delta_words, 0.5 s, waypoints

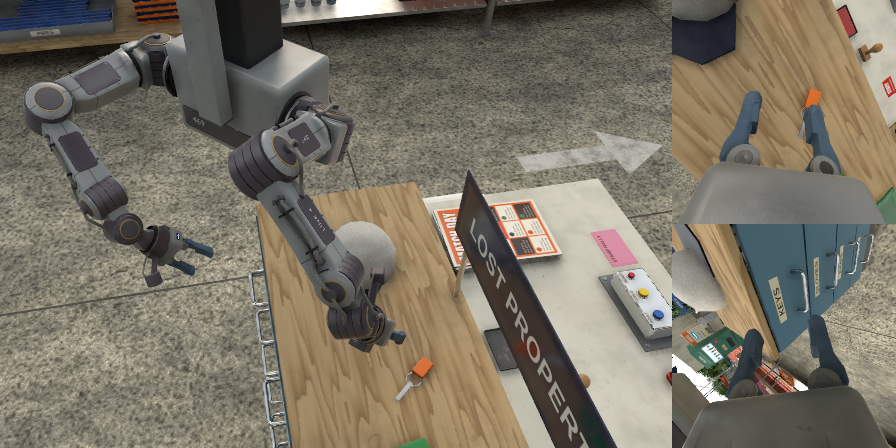R -294 978 801, 68 72 14, -70 69 -18, 50. L 90 915 588, 36 83 42, 81 -6 -58, 48. Base. Camera 1985, 0 73 68, 100 0 0

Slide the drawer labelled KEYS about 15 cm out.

R right 17 down 76 away 5 tipaway 4 cw 2 tipright 13 L right 63 down 50 near 32 tipaway 16 cw 13 tipright 10 B500500500
